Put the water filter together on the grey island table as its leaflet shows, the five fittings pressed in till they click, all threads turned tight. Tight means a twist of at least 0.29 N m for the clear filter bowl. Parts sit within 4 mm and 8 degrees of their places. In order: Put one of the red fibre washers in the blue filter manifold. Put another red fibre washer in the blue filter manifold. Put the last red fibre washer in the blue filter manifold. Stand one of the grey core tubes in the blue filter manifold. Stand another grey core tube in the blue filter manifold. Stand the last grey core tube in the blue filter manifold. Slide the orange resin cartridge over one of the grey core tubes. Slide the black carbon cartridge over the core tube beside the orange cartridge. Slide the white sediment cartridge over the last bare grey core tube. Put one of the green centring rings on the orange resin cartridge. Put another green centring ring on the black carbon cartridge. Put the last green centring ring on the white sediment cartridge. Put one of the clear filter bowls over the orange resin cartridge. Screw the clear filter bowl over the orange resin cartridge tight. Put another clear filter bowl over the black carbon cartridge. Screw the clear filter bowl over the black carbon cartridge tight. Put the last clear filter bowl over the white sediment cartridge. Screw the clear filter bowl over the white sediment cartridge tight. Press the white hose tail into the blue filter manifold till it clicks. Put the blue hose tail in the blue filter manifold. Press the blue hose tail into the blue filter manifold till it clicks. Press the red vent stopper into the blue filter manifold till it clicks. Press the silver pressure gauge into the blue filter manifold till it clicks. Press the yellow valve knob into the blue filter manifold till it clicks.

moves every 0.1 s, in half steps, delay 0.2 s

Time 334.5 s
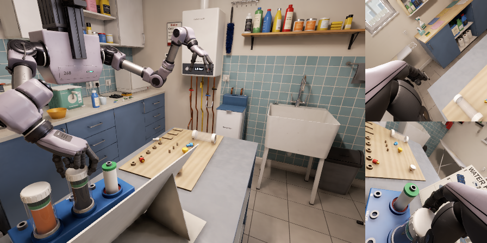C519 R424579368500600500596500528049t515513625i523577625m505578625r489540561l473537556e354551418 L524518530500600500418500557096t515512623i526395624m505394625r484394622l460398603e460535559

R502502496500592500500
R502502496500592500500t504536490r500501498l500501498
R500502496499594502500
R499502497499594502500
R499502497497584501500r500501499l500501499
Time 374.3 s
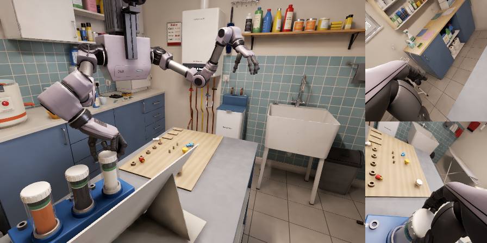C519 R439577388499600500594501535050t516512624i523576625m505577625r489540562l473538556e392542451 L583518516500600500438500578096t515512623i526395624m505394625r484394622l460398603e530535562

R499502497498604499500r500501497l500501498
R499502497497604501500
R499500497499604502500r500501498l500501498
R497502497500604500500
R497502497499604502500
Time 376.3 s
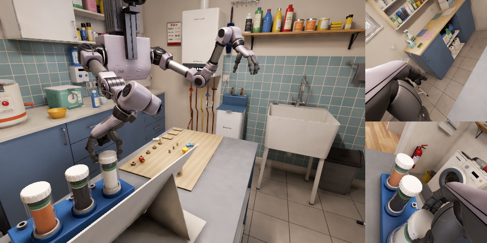C519 R438577387499600500402499478053t516509624i523577626m505577626r488542556l472540551e422534463 L583518516500600500438500578096t515512623i526395624m505394625r484394622l460398603e530535562

R502502501500430500500t500496500i500505500m500505500
R501502498502408501500t500497500i501507500m500508500r500499504l500499504
R501500498502398501500t500498500m500506500r500498506
R500498500500398500500t500501500i500503500m500502500r500498508l500499504
R502500501500396500500t500503500l500499505
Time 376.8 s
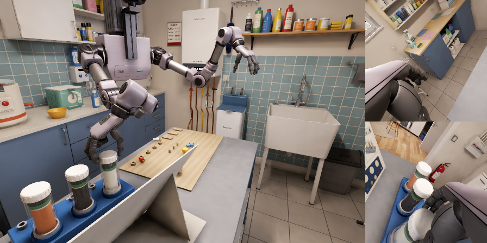C519 R438578387499600500423500436060t515507624i524582626m505582625r488542557l472539551e417550471 L583518516500600500438500578096t515512623i526395624m505394625r484394622l460398603e530535562

R502500501500398500500r500500504
R502500501501396498500l500499504
R502500501501396498500
R502500501501398498500
R502498501501398498500
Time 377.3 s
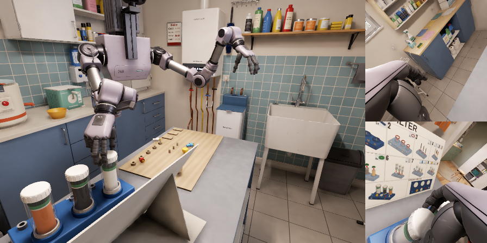C519 R439578387498600500507500400061t515509624i524585626m505584626r489540565l473538559e403564476 L583518516500600500438500578096t515512623i526395624m505394625r484394622l460398603e530535562

R500498500501394498500
R499500502503394497500
R499500502503394497500
R499498502503396499500
R500498500503396499500
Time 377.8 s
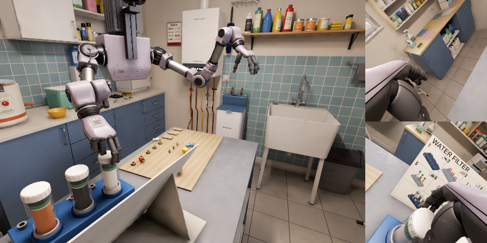C519 R439578387498600499585501447061t515509624i524585626m505584626r489540566l473537560e387562465 L583518516500600500438500578096t515512623i526395624m505394625r484394622l460398603e530535562

R500498500504398500500
R498498499503402499500t500503500i500498500m500497500
R500496500503422499500t500505500i500496500m500495500
R499498502503440499500i500496500m500495500
R501498503500462500500t500499500i500495500m500495500
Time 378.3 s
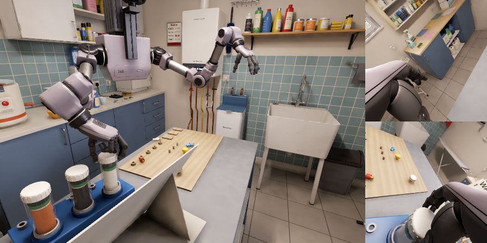C519 R439578388499600499593501536060t515510624i524584626m505584626r489540566l473537560e392542451 L583518516500600500437500578096t515512623i526395624m505394625r484394622l460398603e530535562

Rt500499500i500495500m500495500
Ri500495500m500499500
Ri499495500
R498500499t500506500i500498500m500497499
R498500499500504500500t500515499i500494499m500492498r500500498l500500498
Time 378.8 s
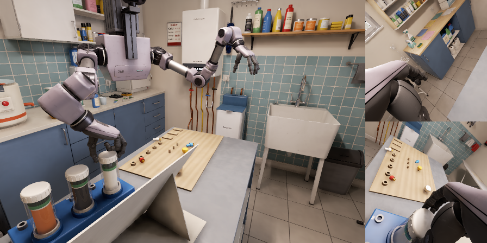C519 R439578388500600500579501562053t516510625i523578626m505578626r489540566l473537560e400528446 L583518516500600500438500578096t515512623i526395624m505394625r484394622l460398603e530535562

R498500499500512500500t501524497i499489498m500488497r500500497
R498500499500534500500t501524496i499488498m500488497l500500497
R501500498500558500500t502524496i499487498m500487497r500500497
R501500498500580500500m500486497r500500497l500500498
R501500498500596500500l500500498
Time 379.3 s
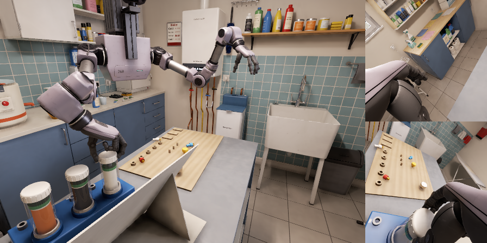C519 R439578388499600500588501548050t515513624i523577626m505577625r489540563l473537557e396534448 L583518516500600500438500578096t515512623i526395624m505394625r484394622l460398603e530535562

R499502497498602499500r500500497l500500498
R499502497498606499500
R499502497498604499500r500501497l500501498
R499502497500606500500
R499502497500604500500
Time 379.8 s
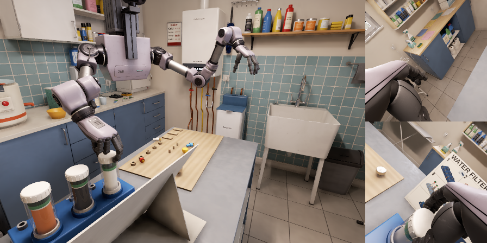C519 R439578388499600500593501463049t515513625i523577626m505577626r489540559l473537554e385558460 L583518516500600500437500578096t515512623i526395624m505394625r484394622l460398603e530535562

R499502497500606500500t502524496r500501499l500501498
R496502498499604502500
R496502498499602502500
R498502499498604504500
R498502499501604503500r500501499l500501499
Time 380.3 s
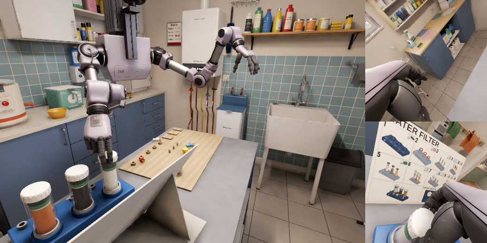C519 R439578387501600501523500403049t516513625i523577626m505577626r488542556l473539552e397566474 L583518516500600500437500578096t515512623i526395624m505394625r484394622l460398603e530535562

R498502499501604503500
R498502499499604502500
R497502501499602502500
R497502501499602502500
R497502501499592502500
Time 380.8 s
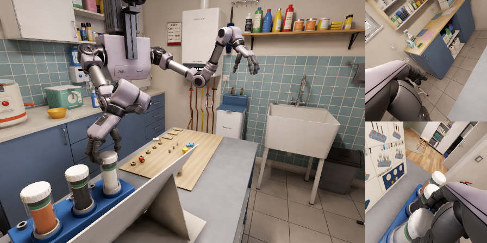C519 R438578387500600500435500424049t515512625i523576626m505576626r488543556l472540551e414556474 L583518516500600500437500578096t515512623i526395624m505394625r484394622l460398603e530535562

R497502501500576500500t502520497i499490498m500490497
R497500501500544500500t501508499i500496499m500496499
Rt501500500i500501500m500501500
R500500500500498500500t501500500
R500500500500492500500t500500501i500501500m500501500
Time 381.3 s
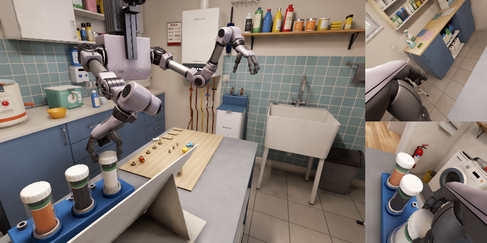C519 R438578387500600500402500478051t515511624i523576625m505576626r488543555l472540551e422535463 L583518516500600500438500578096t515512623i526395624m505394625r484394622l460398603e530535562

R500502500500470500500t499500500i500501500m500501500
R501502498500442500500t500498500i500503500m500503500
R500502500500418500500t500496499i501507500m500507500r500499502l500499502
R500500500500404500500r500499505l500499504
R502500501500398500500t500499500r500499506l500499505
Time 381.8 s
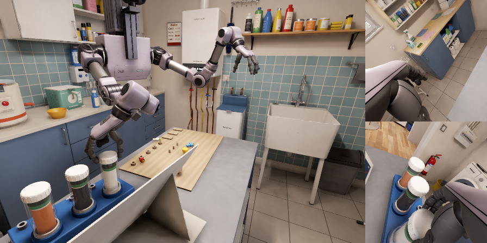C519 R438578387500600500413500451056t515508625i523579626m505580626r488543556l472540551e420543467 L583518516500600500438500578096t515512623i526395624m505394625r484394622l460398603e530535562

R502502501500394500500t500502500i500501500m500501500r500499505l500499505
R502500501500394500500t500503500r500499505l500499504
R502500501500396500500r500499504l500499504
R502500501500398500500r500499503
R502500501501396498500
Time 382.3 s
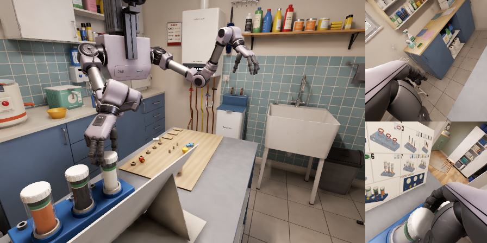C519 R439578387499600500488500401062t515508624i524585626m505585626r489541564l473538558e408562476 L583518516500600500438500578096t515512623i526395624m505394625r484394622l460398603e530535562

R502500501501396498500
R500498500501398498500
R499500502503396499500
R499500502503394497500
R500500500503394497500
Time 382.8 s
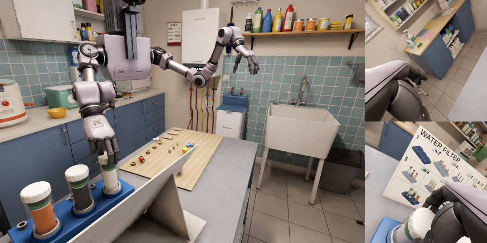C519 R439578387498600499573501431061t515508624i524585626m505585626r489540566l473538560e390565470 L583518516500600500438500578096t515512623i526395624m505394625r484394622l460398603e530535562

R500498500503396497500
R500498500503398499500
R497498501503398499500t500502500i500499500m500498500
R499498502503410499500t500506501i500496500m500495500
R500496500503428499500i500496500m500495500
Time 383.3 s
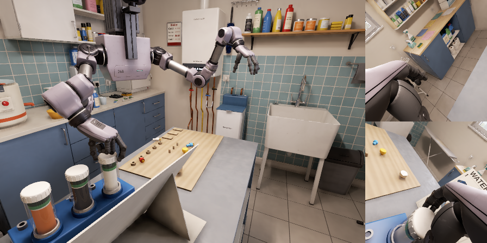C519 R439578388499600499598501519061t515509624i524585626m505585626r489540566l473538560e387550455 L583518516500600500437500578096t515512623i526395624m505394625r484394622l460398603e530535562

R499498502502450501500t500505500i500495500m500494500
Rt499499500i500495500m500494500
R501500503499494502500i500495500m500500499
Ri500499500m500498499
Rt500510499i500497500m500495499r500500499l500500499
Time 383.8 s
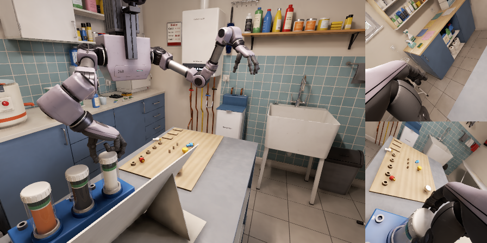C519 R439578388500600500579500562053t516511625i523579626m505579626r489540566l473538560e399527446 L583518516500600500438500578096t515512623i526395624m505394625r484394622l460398603e530535562

R498500499500502500500t501519497i500494499m500491498r500500497l500500497
R500500500500506500500t502525495i499489498m500488497
R501500498500522500500t502523496m500488497r500500497
R501500498500546500500t502525496i499488498m500486497r500500497l500500498
R501500498498570499500l500500498
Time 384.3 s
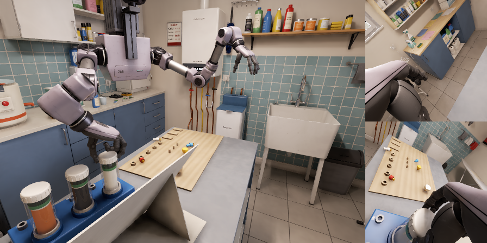C519 R439578388499600500581500559050t515513624i523577625m505578625r489540563l473538557e399529447 L583518516500600500438500578096t515512623i526395624m505394625r484394622l460398603e530535562

R501500498498590499500r500500497l500500498
R501500498499600497500r500501497l500500498
R501500498501602498500
R501500498500606500500r500501498l500501498
R502500496500606500500
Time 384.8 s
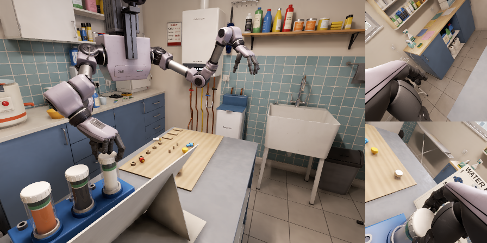C519 R439578388500600500600500490049t515513624i523577625m505578626r488541558l473538554e386552456 L583518516500600500438500578096t515512623i526395624m505394625r484394622l460398603e530535562

R500500496498604499500
R499500497498602499500t503525495r500501499l500501498
R499500497499604502500
R497502497501604503500
R497502497499604502500
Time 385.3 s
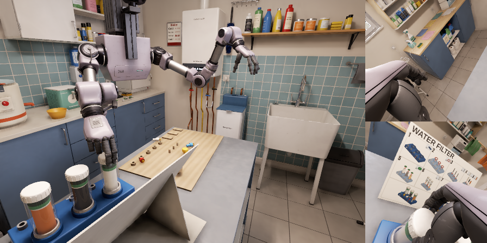C519 R439578387501600500550500413049t515513624i523577625m505578626r488542557l472539552e391565471 L583518516500600500437500578096t515512623i526395624m505394625r484394622l460398603e530535562

R496500498499604502500
R496500498501602503500
R496500498501604503500
R498500499499604502500
R498502499499606502500
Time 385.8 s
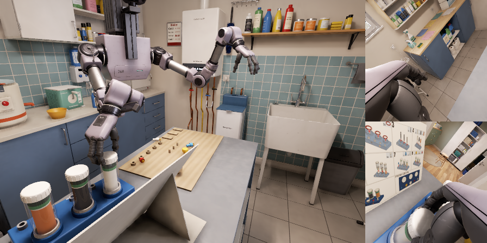C519 R439578387501600500459501409049t517513624i523577625m505577626r488542556l472539551e409561476 L583518516500600500437500578096t515512623i526395624m505394625r484394622l460398603e530535562

R497500501500598500500
R497500501500588500500
R497500501500564500500t501514498i500494499m500493498
Rt500501500i500499500m500499500
R497500501500504500500t500499500i500501500m500501500
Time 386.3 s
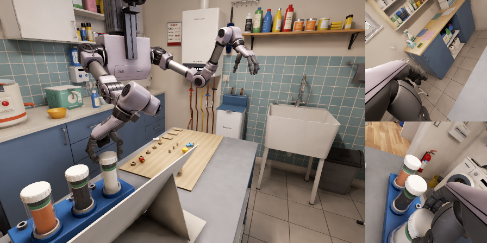C519 R438578387500600500404500471049t516513624i523577625m505577626r488542556l472539551e421540466 L583518516500600500437500578096t515512623i526395624m505394625r484394622l460398603e530535562

R498500499500496500500
R500500500500482500500t500501500i500501500m500501500
R501500498500456500500t500501500i500502500m500502500
R502504501502428501500t500497500i500505500m500505500
R502502501502410501500t499496500i501506500m500506500r500499504l500499504
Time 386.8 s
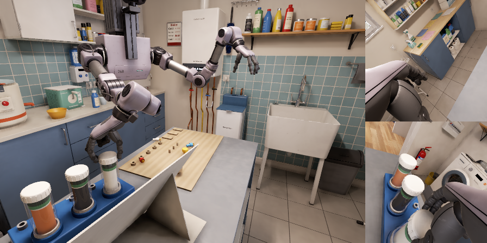C519 R438578387500600499405500469054t516509624i523578625m505578626r488542556l472539551e422537464 L583518516500600500438500578096t515512623i526395624m505394625r484394622l460398603e530535562

R502502501500400500500t499498500r500498506
R500500500498398499500t499501500r500498507l500499505
R500500500498396499500r500499505l500499505
R502500501500396500500t500502500r500500504
R502500501500396500500l500500503
